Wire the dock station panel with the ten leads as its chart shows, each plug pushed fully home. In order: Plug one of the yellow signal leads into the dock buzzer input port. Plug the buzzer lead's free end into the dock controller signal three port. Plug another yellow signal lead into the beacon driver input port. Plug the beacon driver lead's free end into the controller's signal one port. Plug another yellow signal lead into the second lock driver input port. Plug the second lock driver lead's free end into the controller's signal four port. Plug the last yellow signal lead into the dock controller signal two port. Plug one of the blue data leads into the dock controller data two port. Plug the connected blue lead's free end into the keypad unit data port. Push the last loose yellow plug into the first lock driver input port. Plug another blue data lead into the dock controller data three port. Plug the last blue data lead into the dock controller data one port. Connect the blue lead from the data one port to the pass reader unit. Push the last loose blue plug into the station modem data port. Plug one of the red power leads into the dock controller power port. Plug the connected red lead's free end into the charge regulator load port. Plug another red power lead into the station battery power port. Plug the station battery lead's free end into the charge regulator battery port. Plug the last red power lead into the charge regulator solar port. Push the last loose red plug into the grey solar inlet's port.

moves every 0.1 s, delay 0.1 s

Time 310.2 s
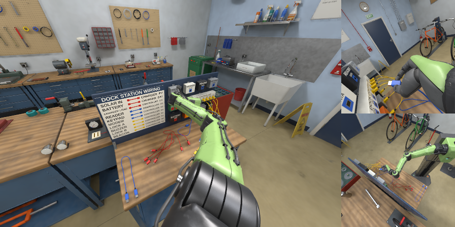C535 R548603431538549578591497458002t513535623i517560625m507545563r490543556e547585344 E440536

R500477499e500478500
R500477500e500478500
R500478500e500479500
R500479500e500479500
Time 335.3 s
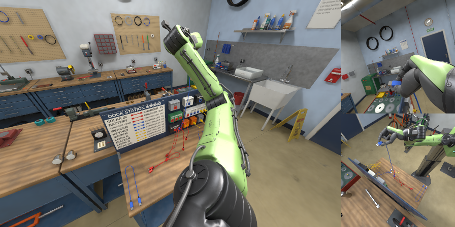C535 R523517417493548588588462528003t512535623i516559624m507545563r490543556e549560347 E440536

hold
hold
hold
hold
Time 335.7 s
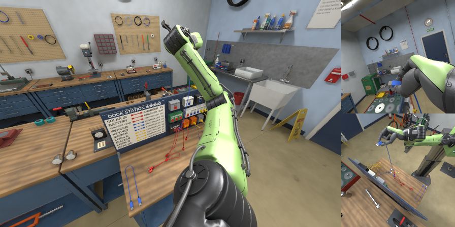C535 R523517417493548588588462528003t512535623i516559624m507545563r490543556e549560347 E440536

hold
hold
hold
hold
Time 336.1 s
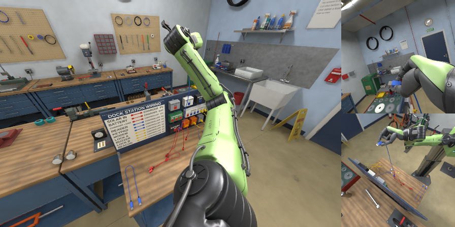C535 R523517417493548588588462528003t512535623i516559624m507545563r490543556e549560347 E440536

hold
hold
R487534500498506499500
R478568500496511499500
